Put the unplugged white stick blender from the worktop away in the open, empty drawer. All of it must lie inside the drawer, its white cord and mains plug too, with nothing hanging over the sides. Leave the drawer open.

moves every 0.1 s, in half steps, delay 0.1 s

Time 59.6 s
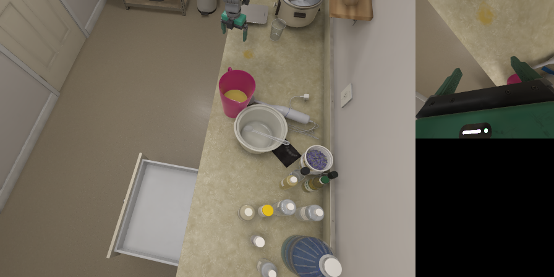C569 R525722477510599502584493446110e543680558

hold
R506502498498502498500
R518504493498506496500e498488504
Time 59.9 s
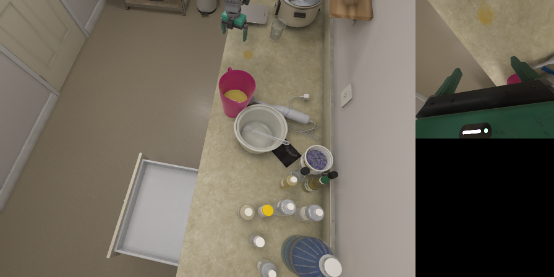C569 R526722477510599502584492446110e543680558

R535508488496512494500e495476514
R551510483495518490500e495480514
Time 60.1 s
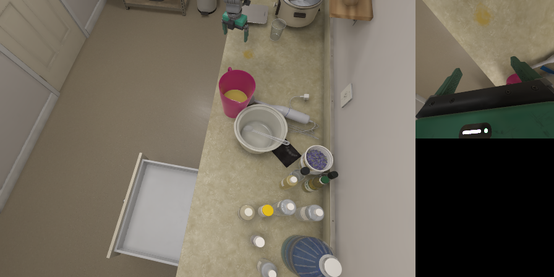C569 R528723476512599501582491443110e543680558

R559512481493524488500e497498514
R563512480493530484500
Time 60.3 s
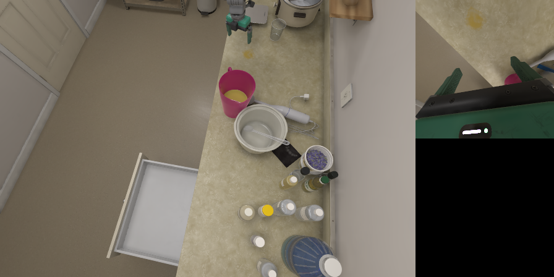C569 R534724475516599498577486438110e542677560

R565514480495532484500
R561514480497532484500
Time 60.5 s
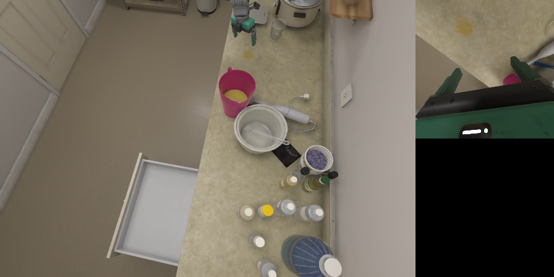C569 R540726472521598494568481430110e542678561

R561512480497532484500
R557512481497534482500
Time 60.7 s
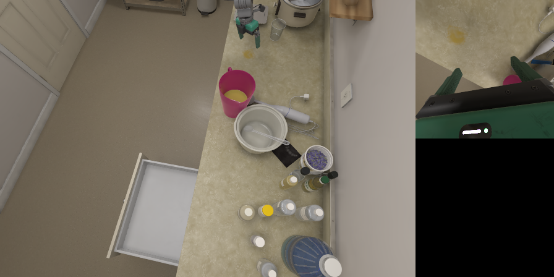C569 R547727470525596490559477422110e542680561

R555510483499534482500
R551510483501532484500
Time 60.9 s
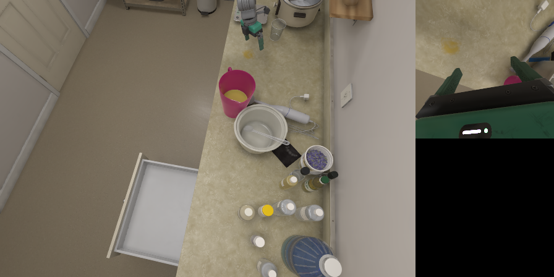C569 R553728468529595486547473416110e542681562

R551510483501532484500
R551510481501532482500
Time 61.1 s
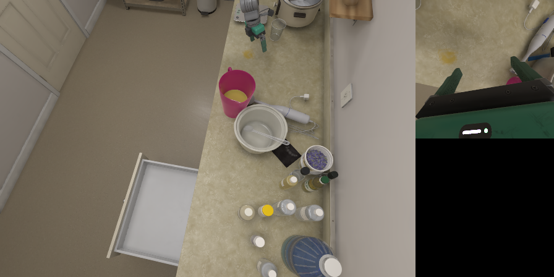C569 R558729466533593483536472411110e542682562

R549510483503532480500
R547510483503532480500
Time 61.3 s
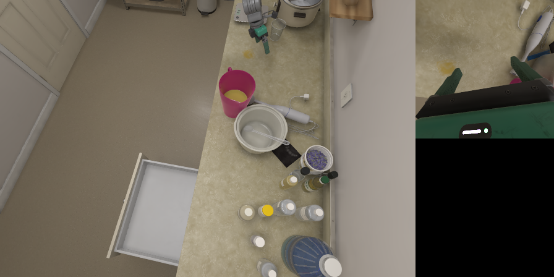C569 R564731465537591480523471407110e542684563

R547508485505530482500
R549510485505530482500
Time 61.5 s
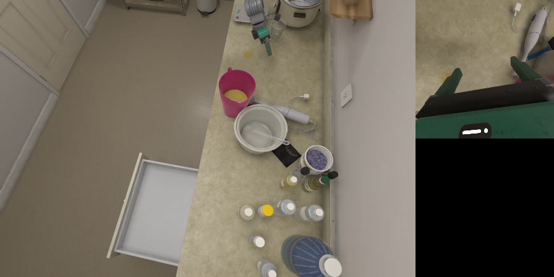C569 R569732463540589477510471405110e542684563

R551510483505530480500
R551512483505530478500
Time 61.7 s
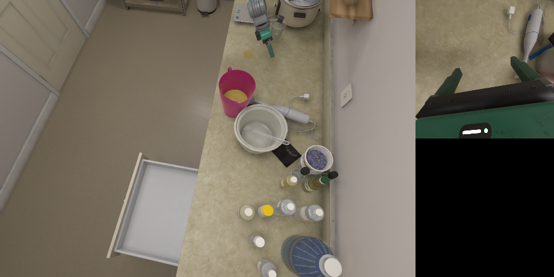C569 R574733461543587475498473404110e542685562

R553514481505530478500
R555518481505528478494
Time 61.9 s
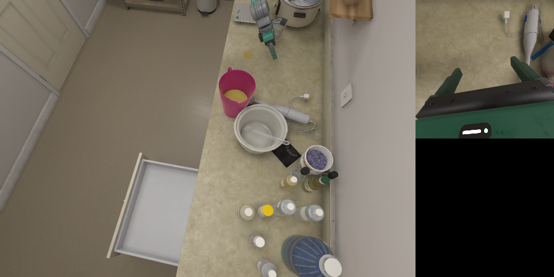C569 R580734459547584472485476404110e542686562

R559526479505528478500
R563530478505528476491
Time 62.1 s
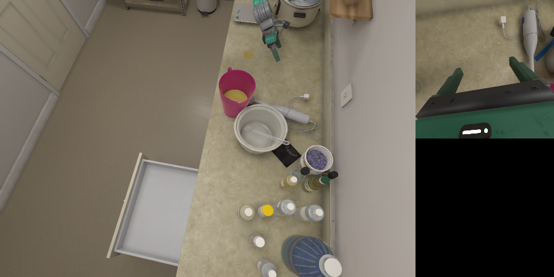C569 R586736457550581469474480406104e543687562

R574540476501520478500e505524484
R580552475495510482492
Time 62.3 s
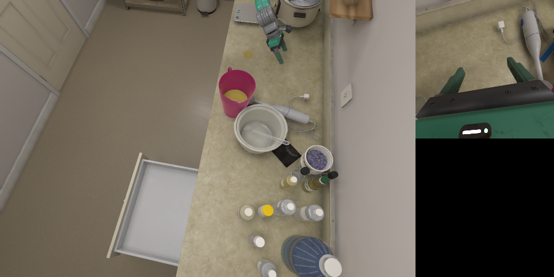C569 R593739455553577465463484408095e543689560

R578560475491502485500
R565560478491500489497
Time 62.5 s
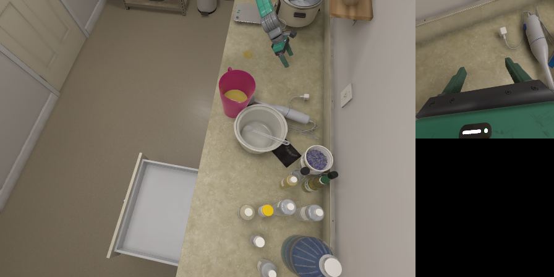C569 R601745452557573463460485410087e543692558

R551550483492500492500
R537536488494500494500
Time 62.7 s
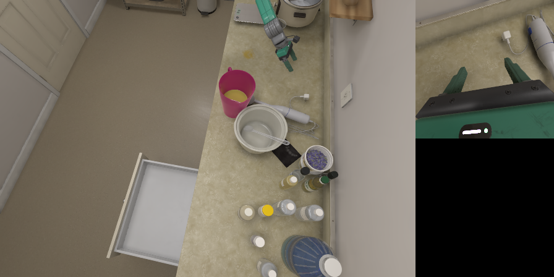C569 R608751450559570460460483410084e544698555

R520522493
hold
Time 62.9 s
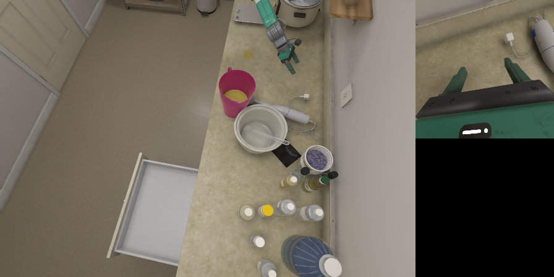C569 R611755449560569459459483410084e543701553

hold
hold
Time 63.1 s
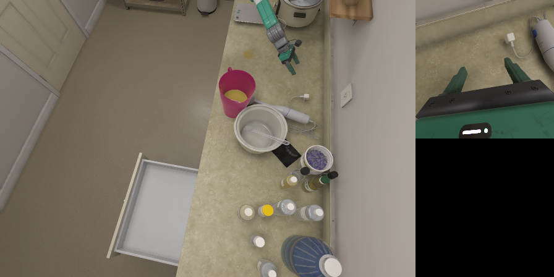C569 R612755449560569459459483410084e543702552

B500496500
B500486500
B500473500
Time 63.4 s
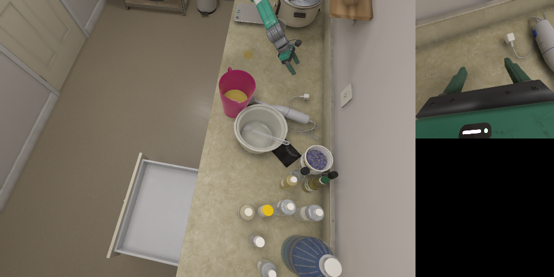C569 R612755449560569459459483410084e543702552

B499459500
B499449499
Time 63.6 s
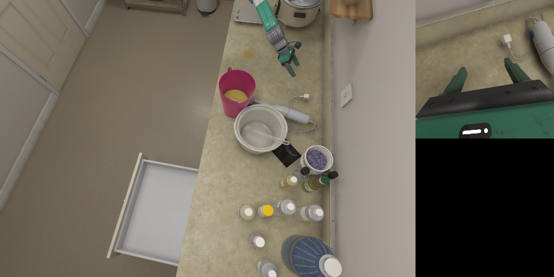C569 R611755444560568459459483410084e542702547

B499441499
R502500498 B499438500
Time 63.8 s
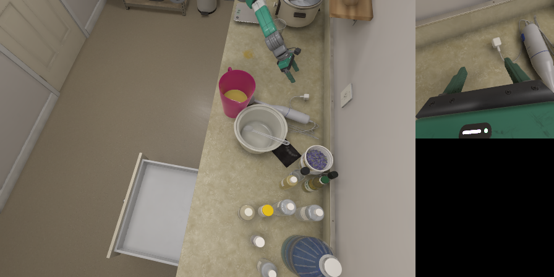C569 R608755433560569459459482410084e540702536

B499437500
B499439500
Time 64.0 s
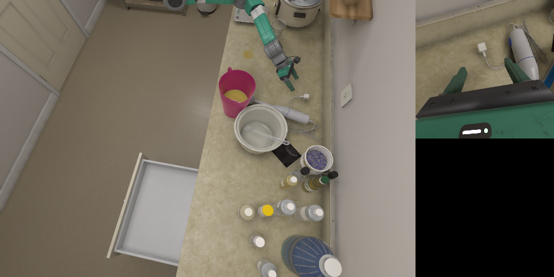C569 R605755420560568459459482410084e537702523

B500445499
R500500502 B500454499
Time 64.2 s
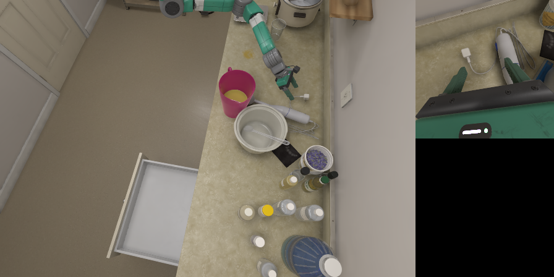C569 R603755407560568459459482410084e535702510

B499466500
B499479500
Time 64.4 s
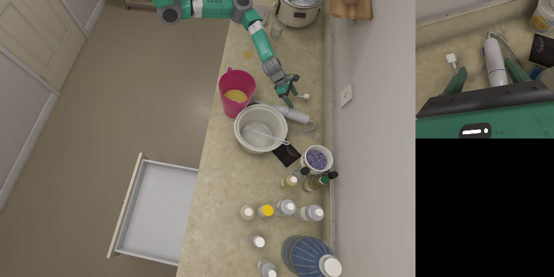C569 R601755396560568459459482411084e533702500

B500492500
hold
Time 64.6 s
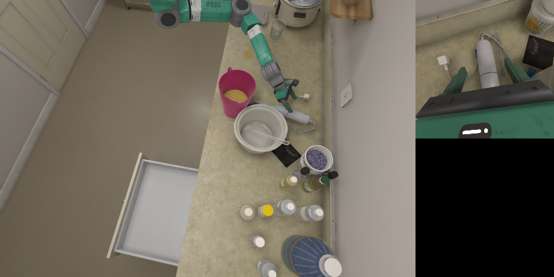C569 R599755391560568459459482410084e532702494

hold
hold
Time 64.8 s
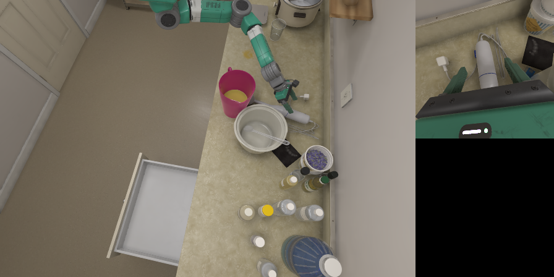C569 R600755391560569459459483410084e532702494

hold
R500502500
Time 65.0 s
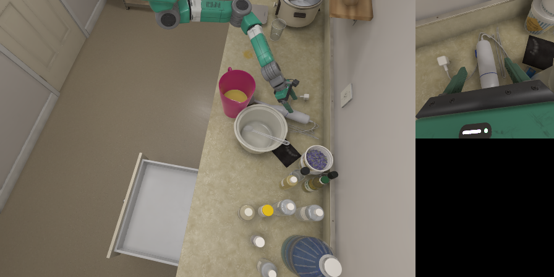C569 R600755391560568459459483410084e532702495

R502512494
R507526490
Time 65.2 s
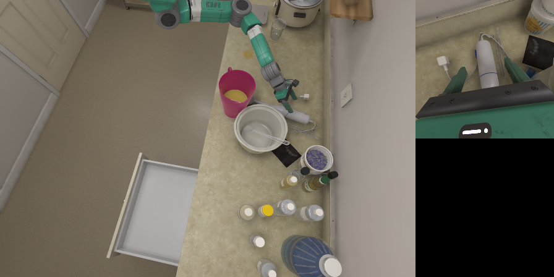C569 R600756391560568459459483410084e532702495

R509540484
R511550485500502500496
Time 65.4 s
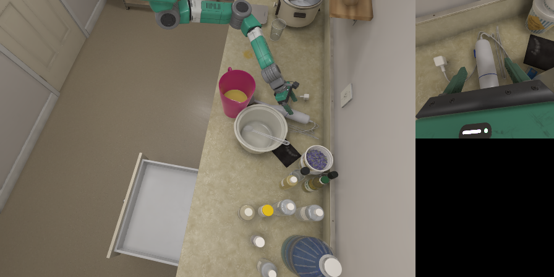C569 R601759390560569459459483411084e531704493

R509554486
R505550490
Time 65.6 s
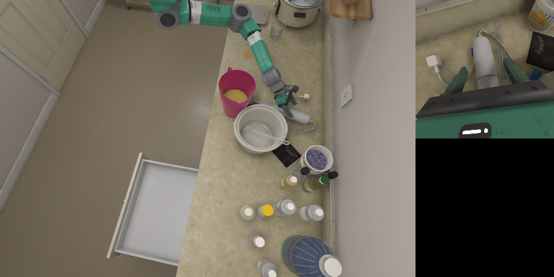C569 R602765388560569459458483411080e531707490

R502542492
R502536494500500500460
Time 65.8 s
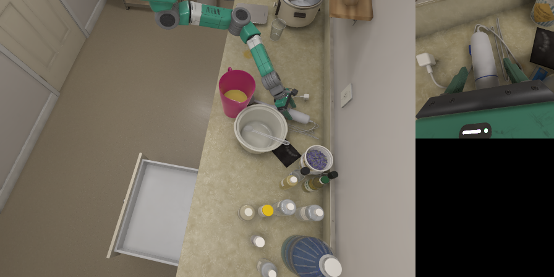C569 R602770387560569459458483411080e530710488

R500520498500500500460
R500508500500500500460
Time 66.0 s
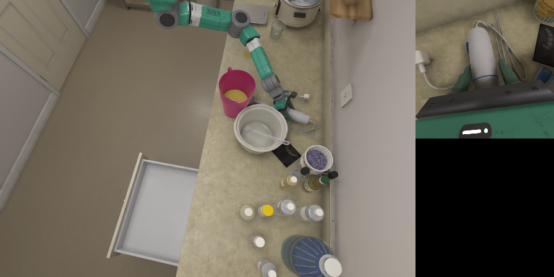C569 R602773387560569459458483411053e530712486

R498506500500500500490
R498506500500500500490
R498506502500500500490
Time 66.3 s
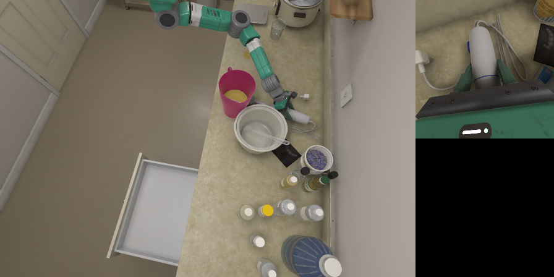C569 R602773386560569459458483411053e530712486

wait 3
R500492502
R502474504
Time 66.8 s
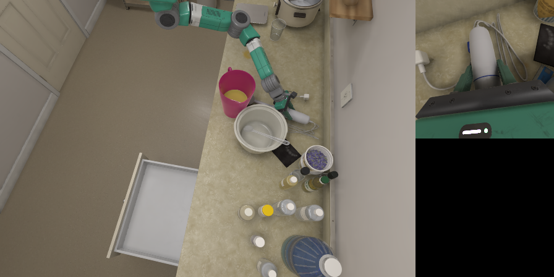C569 R602773387560568458458483411053e530712486

R508444504
R512420505
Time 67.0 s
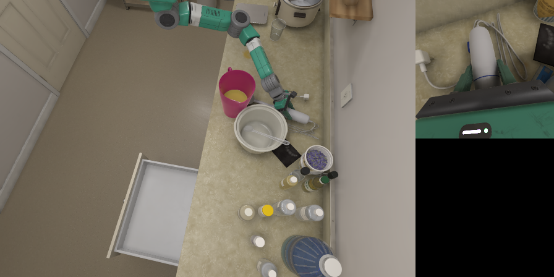C569 R602772387560569459458483411053e530711487

R510402505
R508392504e509436513
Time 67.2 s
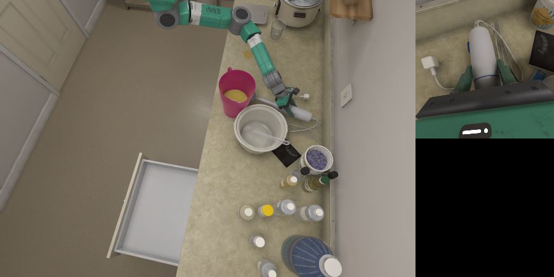C569 R603764388560569459458483411053e531707488

R506386504500500498500e507434512
R504386506
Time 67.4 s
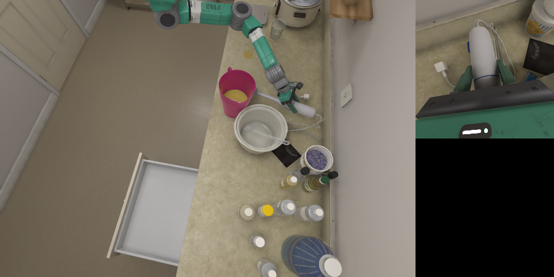C569 R604753388560569459458483411053e532701490

R500388504500502496500
R498388502e499438510
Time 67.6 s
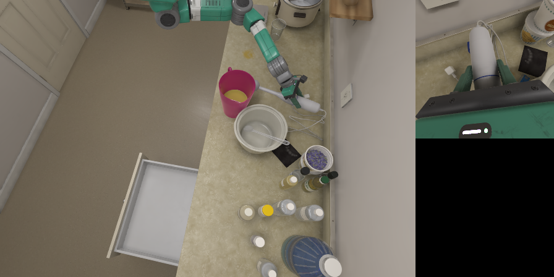C569 R604742389560569459458483411053e532695491

R494386502500502496500e498434508
R490386501502502494500e496438506
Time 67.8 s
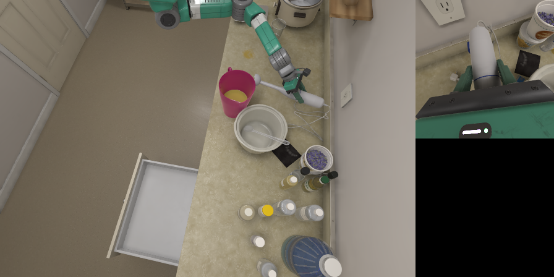C569 R604731389561568459457484411053e532689492

R488388501e494442504
R486386499500500496500e492438500
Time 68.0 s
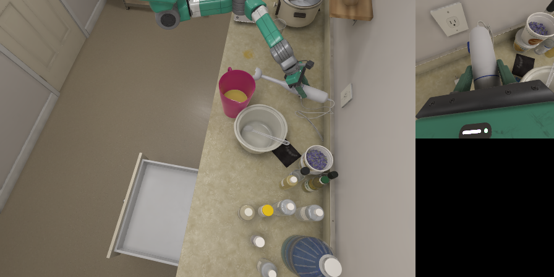C569 R603720390561567458456486411053e532682493

R488386499500500494500
R488386499502502494500
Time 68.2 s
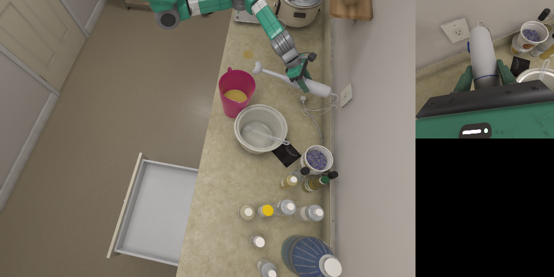C569 R601708390562567459456487411053e531676493

R488388499502502496500
R488388499500502496500e486446491
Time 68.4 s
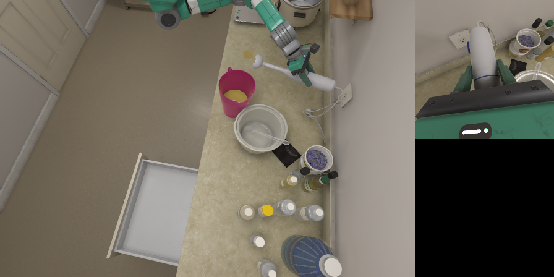C569 R600697390563566459455488411053e530671493

R488398501500502496500e484448493
R492412502500502494500e486458493
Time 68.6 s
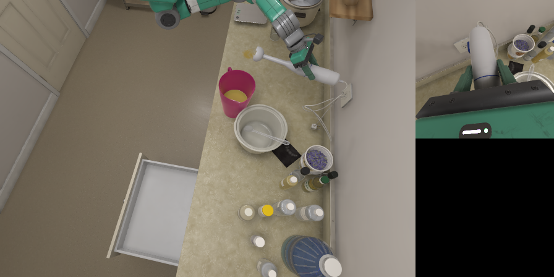C569 R599686390563566459454489412053e529665492

R494434502e490470493
R496454500e492478494
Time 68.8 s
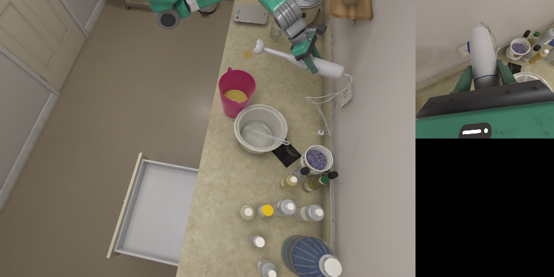C569 R598677390564565459453490412053e527661491

R498476500
hold
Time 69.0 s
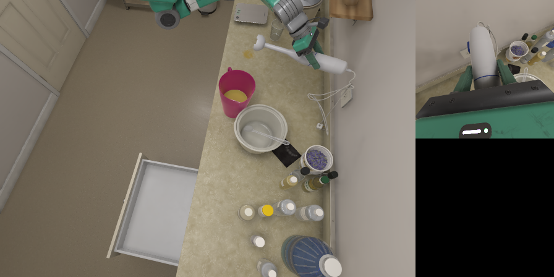C569 R597672390564564459453491412053e526658491

R500494500500500498500
hold
